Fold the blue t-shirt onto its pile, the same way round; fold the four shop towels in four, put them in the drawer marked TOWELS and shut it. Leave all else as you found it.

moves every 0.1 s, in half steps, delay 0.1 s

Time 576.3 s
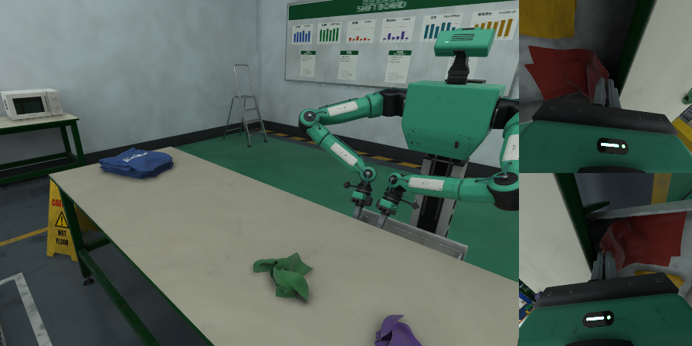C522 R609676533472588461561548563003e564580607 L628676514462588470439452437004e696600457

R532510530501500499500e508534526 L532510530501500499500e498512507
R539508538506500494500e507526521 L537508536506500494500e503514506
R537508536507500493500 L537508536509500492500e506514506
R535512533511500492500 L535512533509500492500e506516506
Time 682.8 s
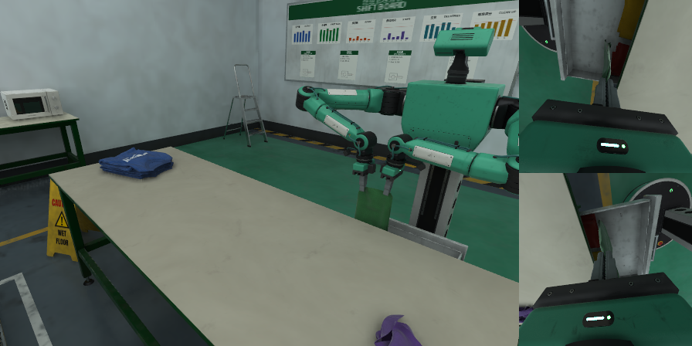C522 R615640541506600494569500572003e561553615 L634637524494600506431500428002e696583450

hold
hold
hold
hold
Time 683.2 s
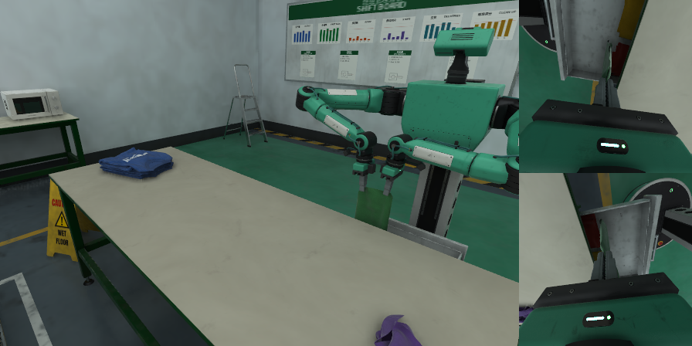C522 R615640541506600494569500572003e561553615 L634637524494600506431500428002e696584450

hold
hold
hold
hold
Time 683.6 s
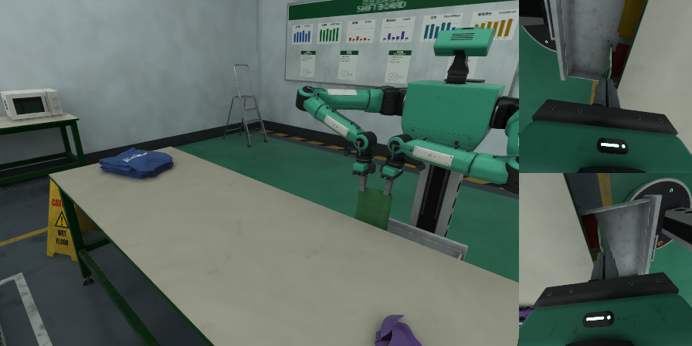C522 R615640541506600494569500572003e561553615 L634637524494600506431500428002e696584450

hold
hold
R495508491 L495508491
R489518486 L489518486
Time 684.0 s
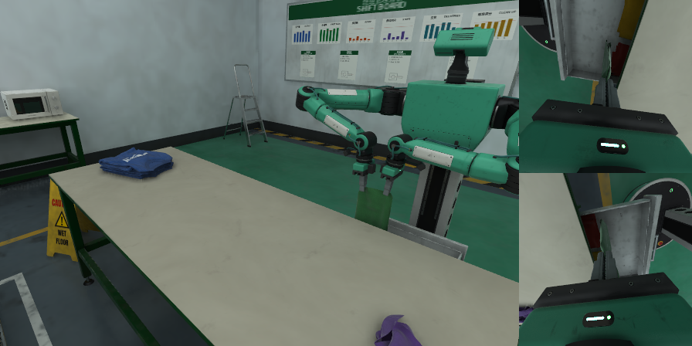C522 R615640541506600494569500572003e561553615 L633637523494600506431500428002e696584450

R496526493503500497500 L496528493503500497500e503508500
R508532506506500494500 L508532506506500494500
R523534522509500492500 L522532520507500493500
R532532531509500492500 L530532532509500492500
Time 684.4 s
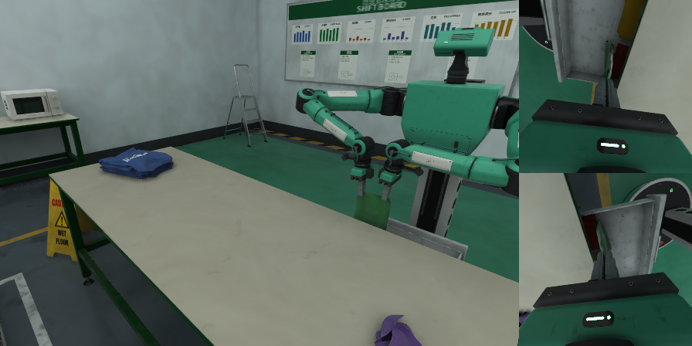C522 R615646540509600497569496572003e561557613 L633644523497600509431504428002e697587451

R535532533510500490500 L535532533510500490500
R533532532510500490500e500516492 L533532532510500490500
R532534531510500490500 L533536529510500490500
R530536529510500490500 L530536529510500490500
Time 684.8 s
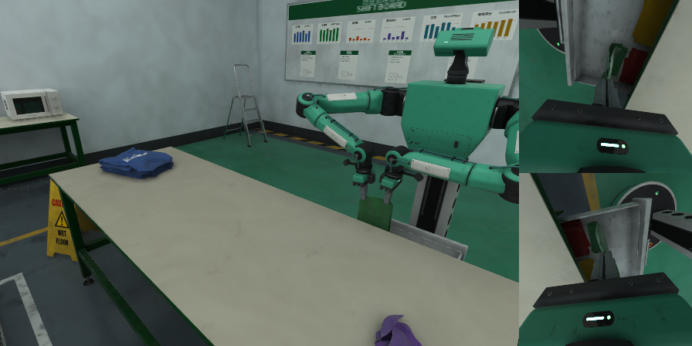C522 R622655548517598505568485571003e561561612 L640652531504599517432515429002e699594453

R530538529510500490500 L529536528512500492500
R529538528509500492500 L529538528510500493500
R529538528510500490500 L528540526509500492500
R529538528510500490500 L528540526510500490500
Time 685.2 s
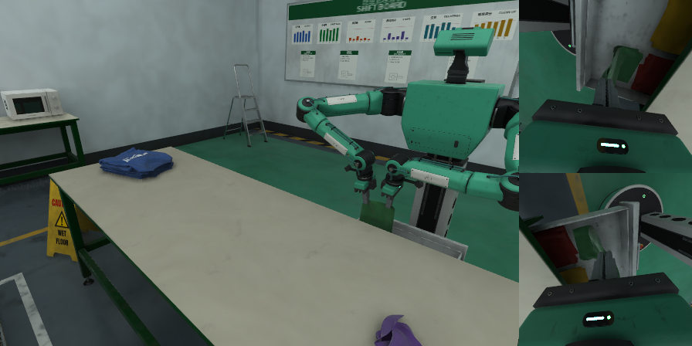C522 R628663554524596512567475570003e562567610 L646661536511597524433525430002e701601455

R526538528510500490500 L528538526512500489500
R526540528510500490500 L528538526512500489500
R526540525512500489500 L525540526510500490500
R525542523513500490500e505528482 L525542523510500490500
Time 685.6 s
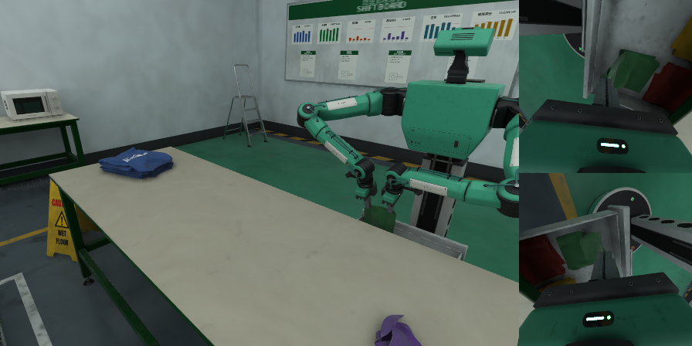C522 R632671559530594518565466568003e563574609 L651669541517594531435534432002e704608458

R525542523510500490500e508528482 L525542523510500490500
R523542522509500492500 L523542522510500490500
R521538519509500492500 L518538519509500492500
R517534515507500493500 L515536513507500493500
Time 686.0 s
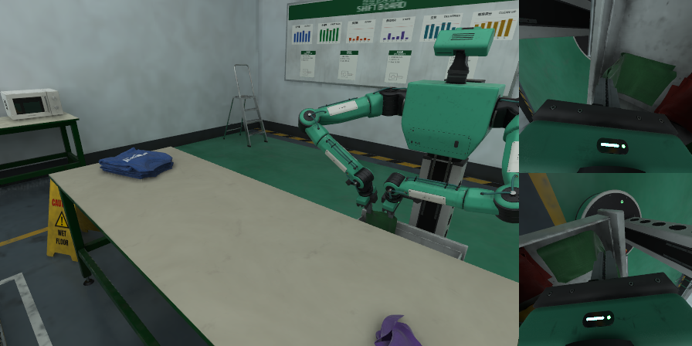C522 R638682564537589526562455565003e564581606 L656679547525589538438545435002e706615462

R512526510506500494500 L511530509506500494500
R508518506504500496500 L508522506
R504508502 L506510503503500500500
hold
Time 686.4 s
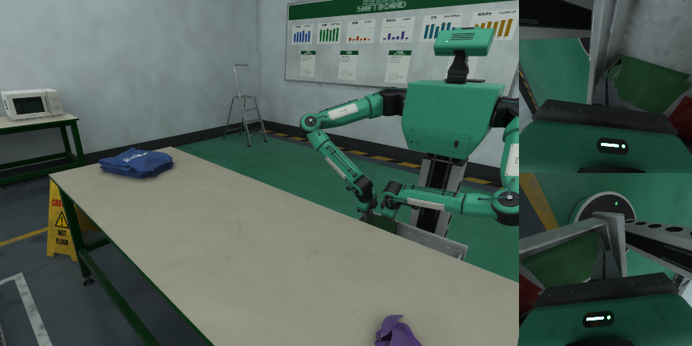C522 R639686566540587529560451563003e566584605 L657684548527587541439548437002e707618464

hold
hold
R501498501
R499500499500500503500 L499500496499500501500
R495502491494500506500 L493504490496500504500
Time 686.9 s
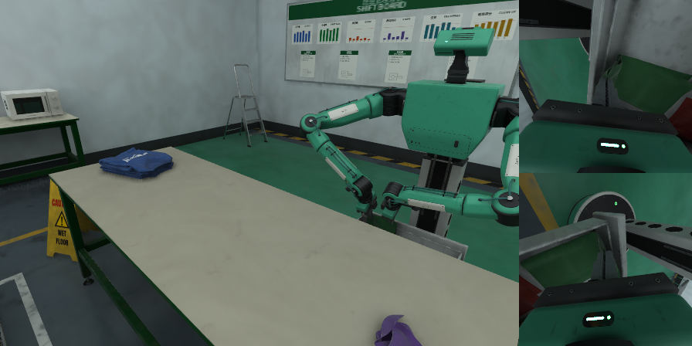C522 R639686565539587529561452563003e565584605 L657684548527587541439548437002e707618463

R488506484491500508500 L486510483491500508500
R479510478487500512500 L478514477487500512500e486486494
R475514474484500515500 L474516472484500515500
R475514474483500517500 L472516471483500517500
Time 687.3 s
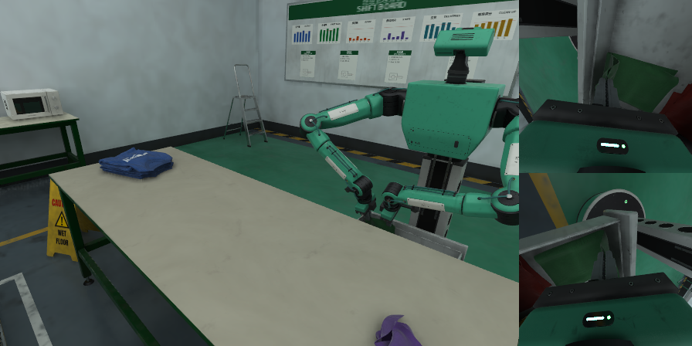C522 R634689561532592520564463567003e565584605 L652687543520592533436537433002e705615462

R478514474484500518500e500496492 L474516472483500517500
R479512475485500517500 L477516473483500517500
R478514474484500515500 L477516473484500518500
R478516477483500517500 L477518475485500517500
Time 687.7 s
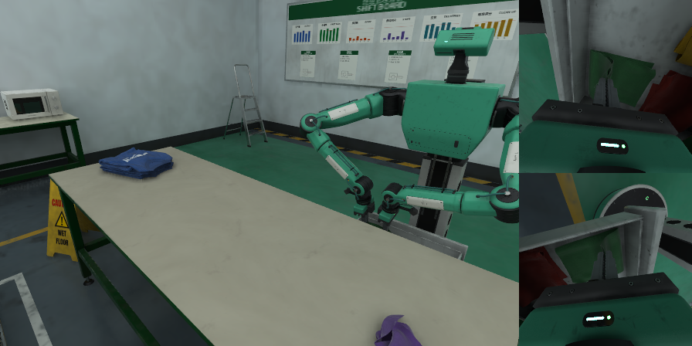C522 R629692555521597510567478571003e565584604 L647691537508597521432521430002e704614462

R478516480483500517500 L478520477484500515500
R482518481483500517500 L479522478483500517500
R483520483483500517500 L479524478483500517500
R485522481483500517500 L482524478483500517500
